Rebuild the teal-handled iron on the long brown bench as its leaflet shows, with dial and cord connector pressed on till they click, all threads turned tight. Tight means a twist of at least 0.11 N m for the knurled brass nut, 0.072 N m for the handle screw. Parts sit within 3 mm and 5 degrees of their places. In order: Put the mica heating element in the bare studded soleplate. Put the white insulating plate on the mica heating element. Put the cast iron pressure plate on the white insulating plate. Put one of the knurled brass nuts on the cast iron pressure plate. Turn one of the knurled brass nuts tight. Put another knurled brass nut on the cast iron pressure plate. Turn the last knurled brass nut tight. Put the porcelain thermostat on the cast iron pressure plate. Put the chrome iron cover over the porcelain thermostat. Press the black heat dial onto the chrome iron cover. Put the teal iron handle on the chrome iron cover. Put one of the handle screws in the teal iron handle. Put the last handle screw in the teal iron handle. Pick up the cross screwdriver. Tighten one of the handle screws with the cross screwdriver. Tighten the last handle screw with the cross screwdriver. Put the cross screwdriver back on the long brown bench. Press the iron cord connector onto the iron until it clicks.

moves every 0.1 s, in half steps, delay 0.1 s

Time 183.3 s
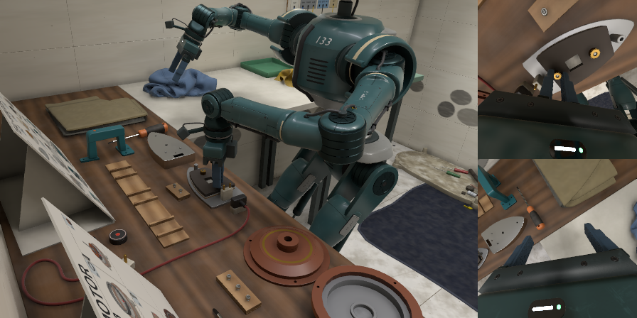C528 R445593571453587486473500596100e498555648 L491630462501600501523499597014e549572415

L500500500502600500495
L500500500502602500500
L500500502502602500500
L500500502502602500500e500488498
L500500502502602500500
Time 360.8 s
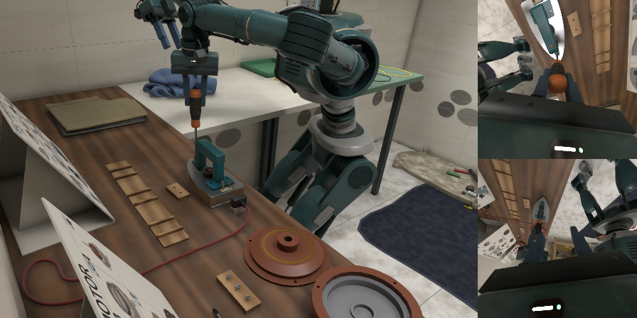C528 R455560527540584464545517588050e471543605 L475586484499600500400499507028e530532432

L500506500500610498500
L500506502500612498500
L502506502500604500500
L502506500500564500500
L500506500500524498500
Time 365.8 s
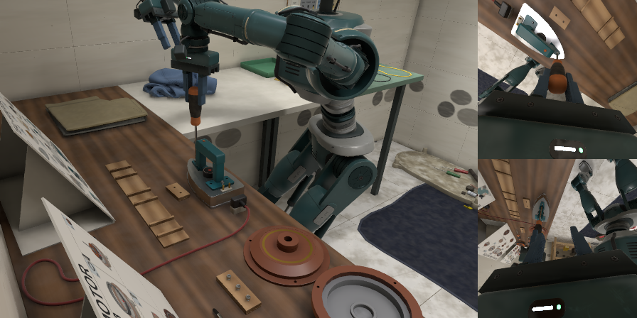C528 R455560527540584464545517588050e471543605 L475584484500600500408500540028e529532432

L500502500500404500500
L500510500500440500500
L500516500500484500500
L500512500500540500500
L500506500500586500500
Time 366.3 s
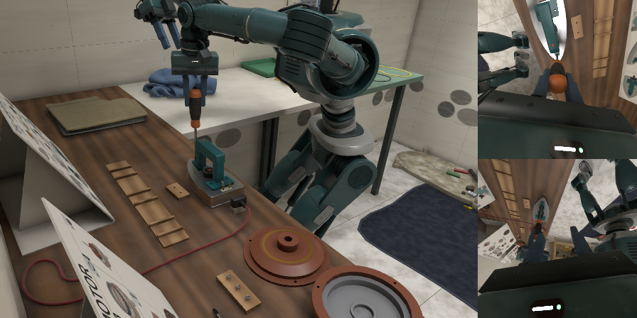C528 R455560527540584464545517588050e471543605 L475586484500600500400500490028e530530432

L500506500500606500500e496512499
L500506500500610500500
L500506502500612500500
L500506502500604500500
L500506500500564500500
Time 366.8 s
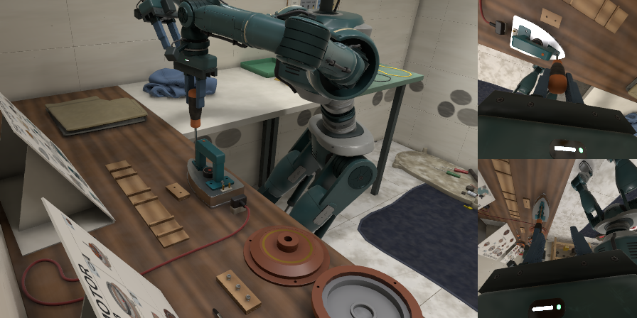C528 R455560527540584464545517588050e471543605 L475586484500600500429500570028e529534432

L500506500500524500500
hold
hold
hold
L500508498502508500500
L502508500502540498500e502502498
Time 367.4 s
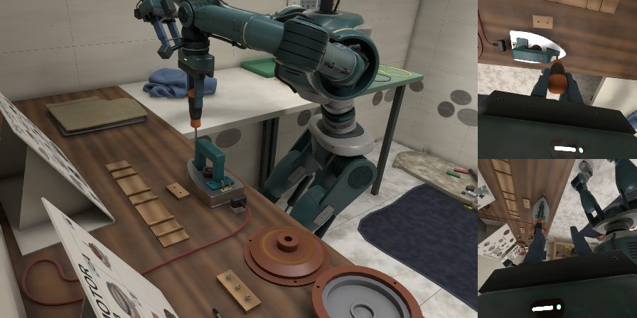C528 R455560527540584464545517588050e471543605 L475586484499600500451500587028e528535432

L502508500500574498500e500504498
L502508502500592498500e498510498
L502508500500596498500e497514496
L502508500502594498500e497514496
L504508499502594498500
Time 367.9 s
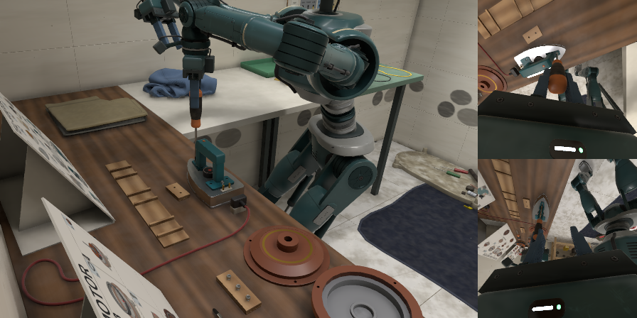C528 R455560527540584464545517588050e471543605 L475586484499600499512501599028e528536431

L504508499500596498500
L504508499500596498500
L502508498502594498500
L502508498502588498500e500508498
L502508500500556498500
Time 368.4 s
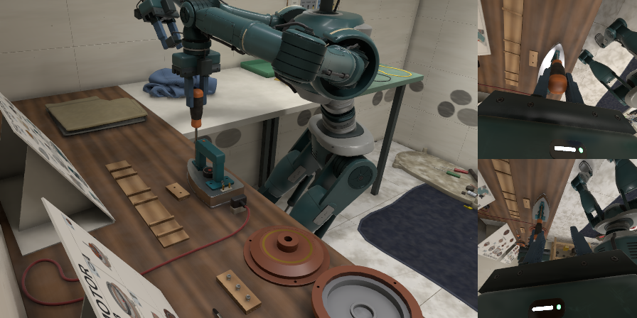C528 R455560527540584464545517588050e471543605 L475586484499600500583501555028e528540430

L502508500500522498500
hold
hold
L502508500500524498500
L502508500500548498500
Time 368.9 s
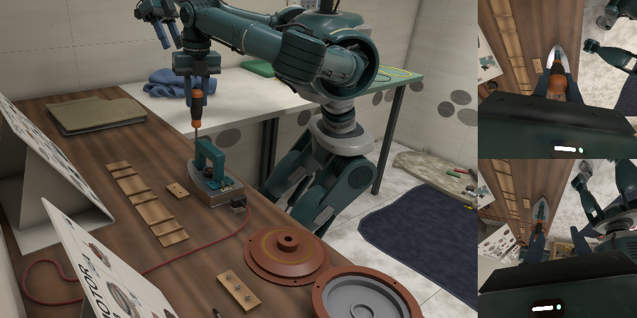C528 R455560527540584464545517588050e471543605 L475586484499600500594501533028e528540430

L502508498500558498500
L502508498500558498500
L502508498500558498500
L502508498500558498500
L502508498499558496500
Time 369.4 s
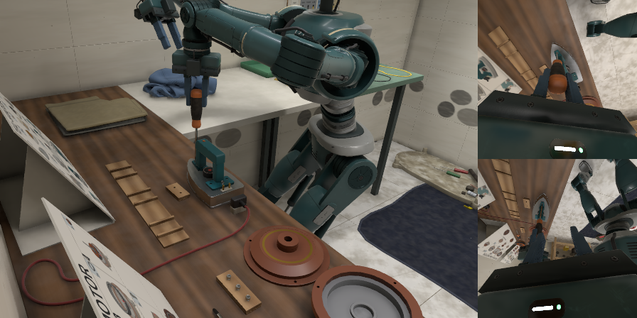C528 R455560527540584464545517588050e471543605 L475586484499600500599501485028e527542430

L502508498499558496500e500506498
L502508498500558498500e500502500
L504508497500558498500
L502508498500560498500
L502508498499556496500
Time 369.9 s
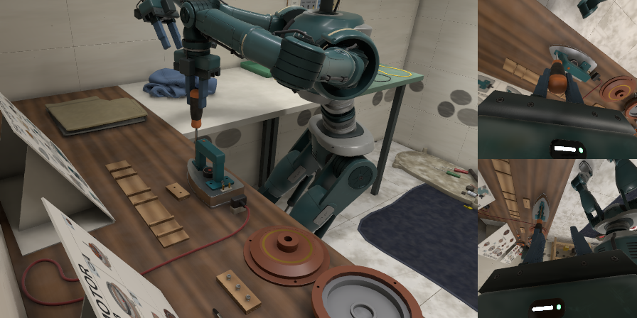C528 R455560527540584464545517588050e471543605 L475586484499600500578501437028e528543430

L502508498499542496500
L502508498500530498500
L502508498500522498500
L502508498499522496500
L502508498499522496500
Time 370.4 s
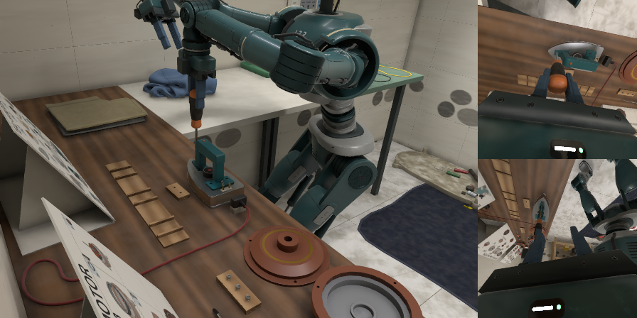C528 R455560527540584464545517588050e471543605 L475586483499600501552501415028e527544430

L500500500500498500500
hold
hold
hold
hold
L500500500500514500500
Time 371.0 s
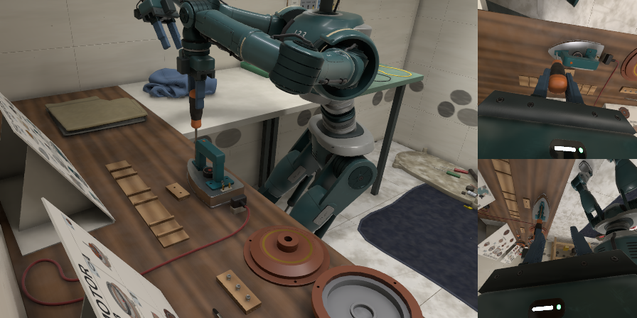C528 R455560527540584464545517588050e471543605 L475586483499600501550501413028e527544430

L500500498500526500500
L500500498500532500500
L500500500500532500500
L500500500500488500500
hold
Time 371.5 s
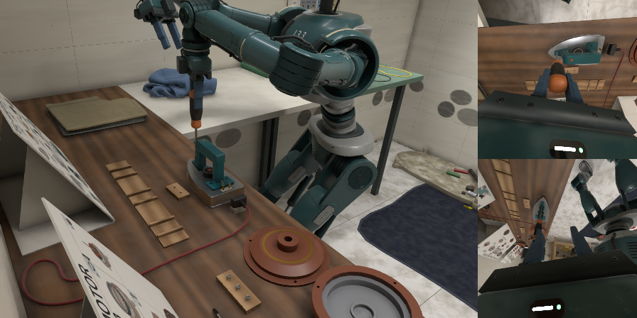C528 R455560527540584464545517588050e471543605 L475586483499600501531501405028e527545429

hold
hold
hold
L500490500500494500500
L500484502500482500500
L500486502500450500500
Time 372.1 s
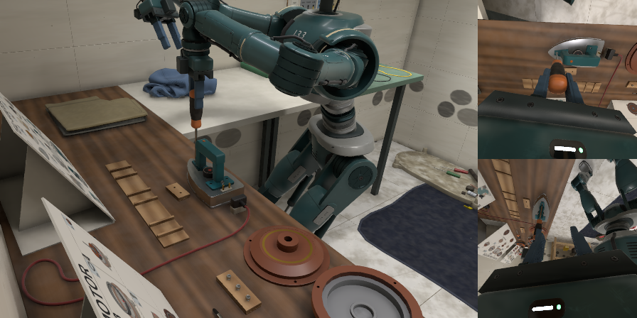C528 R455560527540584464545517588050e471543605 L475585483499600501542501409028e527545430

L500494502500418500500
L500500502502402500500e504486501
L500500502502400500500
L500500502502400500500
L500500502502400500500
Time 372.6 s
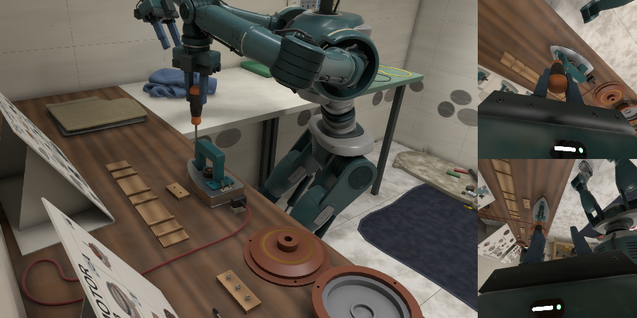C528 R455560527540584464545517588050e471544605 L475583484499600501587501452028e527542430

L500500502500400500500e501486504
L498498502500400500500
L498498502502398500500
L498500500502398500500
L498500498502400500500e503486504
